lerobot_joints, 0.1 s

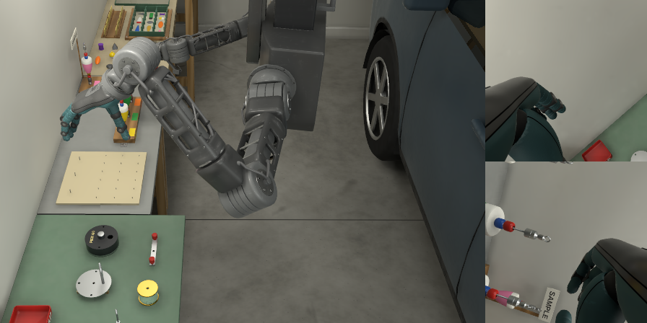R joints 18 60 -40 114 -18 -53 9, 595 -387 266, 59 -73 -34, 79 62 4, 13, tips 17 27 106, 17 67 108, 6 43 74, -10 40 66. L joints -12 86 62 104 90 -104 10, 382 529 623, 0 0 -100, -100 0 0, 96, tips 15 12 123, 21 -106 124, 4 -106 125, -13 -107 122. Torso joints 522. Base. Camera -19 1464 1389, 7 -76 -65, -99 -13 4
{"right_j1.pos": 18.0, "right_j2.pos": 60.4, "right_j3.pos": -39.6, "right_j4.pos": 114.4, "right_j5.pos": -18.3, "right_j6.pos": -53.1, "right_j7.pos": 8.7, "right_grip.pos": 13, "right_thumb_x.pos": 17.4, "right_thumb_y.pos": 27.1, "right_thumb_z.pos": 106.4, "right_index_x.pos": 17.2, "right_index_y.pos": 66.7, "right_index_z.pos": 108.1, "right_middle_x.pos": 5.8, "right_middle_y.pos": 43.3, "right_middle_z.pos": 74.2, "right_ring_x.pos": -9.9, "right_ring_y.pos": 40.3, "right_ring_z.pos": 65.9, "left_j1.pos": -11.8, "left_j2.pos": 85.9, "left_j3.pos": 62.2, "left_j4.pos": 103.5, "left_j5.pos": 90.5, "left_j6.pos": -103.6, "left_j7.pos": 10.1, "left_grip.pos": 100, "left_thumb_x.pos": 15.0, "left_thumb_y.pos": 12.0, "left_thumb_z.pos": 123.1, "left_index_x.pos": 21.1, "left_index_y.pos": -105.7, "left_index_z.pos": 124.2, "left_middle_x.pos": 4.0, "left_middle_y.pos": -106.2, "left_middle_z.pos": 125.3, "left_ring_x.pos": -12.6, "left_ring_y.pos": -106.9, "left_ring_z.pos": 121.5, "t1.pos": 521.8, "forward.pos": 0.0, "left.pos": 0.0, "turn_left.pos": 0.0}

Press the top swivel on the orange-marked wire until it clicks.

{"right_j1.pos": 18.5, "right_j2.pos": 59.7, "right_j3.pos": -36.9, "right_j4.pos": 113.1, "right_j5.pos": -13.0, "right_j6.pos": -51.4, "right_j7.pos": 12.4, "right_grip.pos": 14, "right_thumb_x.pos": 16.7, "right_thumb_y.pos": 27.4, "right_thumb_z.pos": 106.4, "right_index_x.pos": 16.7, "right_index_y.pos": 66.8, "right_index_z.pos": 107.9, "right_middle_x.pos": 5.7, "right_middle_y.pos": 43.4, "right_middle_z.pos": 74.4, "right_ring_x.pos": -9.8, "right_ring_y.pos": 40.3, "right_ring_z.pos": 66.0, "left_j1.pos": -11.8, "left_j2.pos": 85.8, "left_j3.pos": 62.2, "left_j4.pos": 103.5, "left_j5.pos": 90.5, "left_j6.pos": -103.6, "left_j7.pos": 10.1, "left_grip.pos": 100, "left_thumb_x.pos": 15.0, "left_thumb_y.pos": 12.0, "left_thumb_z.pos": 123.1, "left_index_x.pos": 21.1, "left_index_y.pos": -105.6, "left_index_z.pos": 124.2, "left_middle_x.pos": 4.0, "left_middle_y.pos": -106.2, "left_middle_z.pos": 125.3, "left_ring_x.pos": -12.6, "left_ring_y.pos": -106.9, "left_ring_z.pos": 121.5, "t1.pos": 521.8, "forward.pos": 0.0, "left.pos": 0.0, "turn_left.pos": 0.0}
